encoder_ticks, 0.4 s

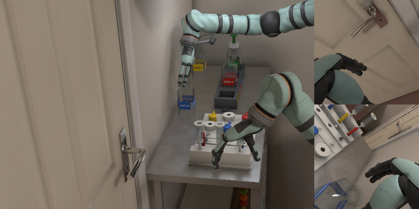R joints 46 48 -22 67 112 -90 -42, 571 -312 151, 17 -5 -98, 28 96 0, 74, tips 13 -4 104, 18 83 105, 3 82 105. L joints 27 27 2 115 66 -127 65, 490 291 191, 0 1 -100, -100 -9 0, 81, tips 13 10 103, 18 -89 104, 3 -89 105. Torso joints 339. Base. Camera 649 1265 828, 2 -90 -44, -100 2 -7
2574,2597,1792,2811,3327,1020,1575,74,13,-4,104,18,83,105,3,82,105,2359,2360,2065,3353,2795,608,2783,81,13,10,103,18,-89,104,3,-89,105,339,0,0,2048

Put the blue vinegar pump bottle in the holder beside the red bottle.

2544,2563,1794,2778,3289,1064,1514,74,13,-4,104,18,83,105,3,82,105,2359,2360,2065,3352,2795,608,2783,81,13,10,103,18,-89,104,3,-89,105,339,0,0,2048
